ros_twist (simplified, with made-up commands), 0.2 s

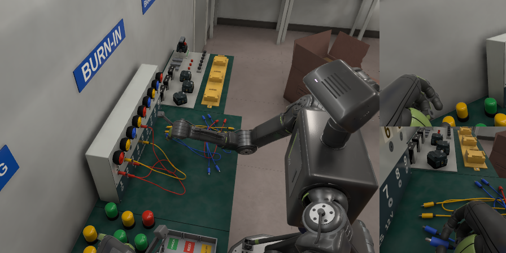R 582 -308 67, 49 -8 -87, -26 -96 -6, 1, tips 18 34 106, 20 56 108, 6 44 63, -10 41 57, -22 41 52. L 563 303 238, 23 -51 -83, -95 8 -31, 10, tips 18 -30 106, 18 -65 108, 6 -44 74, -10 -40 67, -21 -39 59. Base. Camera 294 647 1030, 15 -73 -67, -98 -20 1

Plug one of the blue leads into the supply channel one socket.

right_twist: {linear: {x: -0.042, y: 0.082, z: 0.099}, angular: {x: 0.24, y: -0.25, z: 0.22}}
right_gripper: {position: 0.000}
right_thumb: {thumb_x: 0.004, thumb_y: 0.020, thumb_z: -0.015}
right_index: {index_x: 0.004, index_y: -0.015, index_z: -0.015}
right_middle: {middle_x: 0.000, middle_y: 0.000, middle_z: 0.000}
right_ring: {ring_x: -0.005, ring_y: 0.010, ring_z: -0.005}
right_little: {little_x: -0.001, little_y: 0.005, little_z: -0.004}
left_twist: {linear: {x: 0.000, y: 0.000, z: 0.000}, angular: {x: 0.00, y: 0.00, z: 0.00}}
left_gripper: {position: 0.010}
left_thumb: {thumb_x: 0.000, thumb_y: 0.000, thumb_z: 0.000}
left_index: {index_x: 0.000, index_y: 0.000, index_z: 0.000}
left_middle: {middle_x: 0.000, middle_y: 0.000, middle_z: 0.000}
left_ring: {ring_x: 0.000, ring_y: 0.000, ring_z: 0.000}
left_little: {little_x: 0.000, little_y: 0.000, little_z: 0.000}
cmd_vel: {linear: {x: 0.000, y: 0.000}, angular: {z: 0.00}}
